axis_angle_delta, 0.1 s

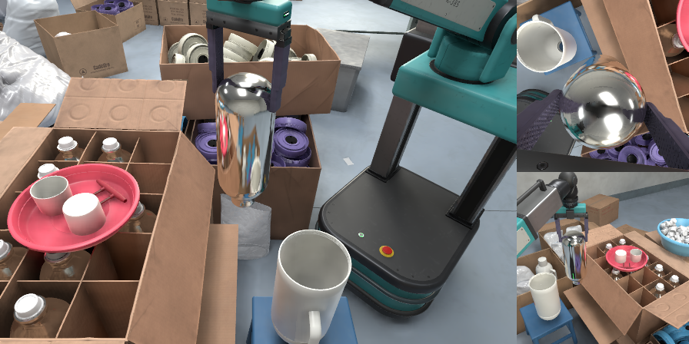R 652 -201 920, 0 0 -100, 25 -97 0, 110. Camera 1064 205 1229, -57 -50 -65, -69 72 5

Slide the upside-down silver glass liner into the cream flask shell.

position: 0.0 5.7 0.1; rotation: 0.00 0.00 1.00 3.0; gripper: 10.0
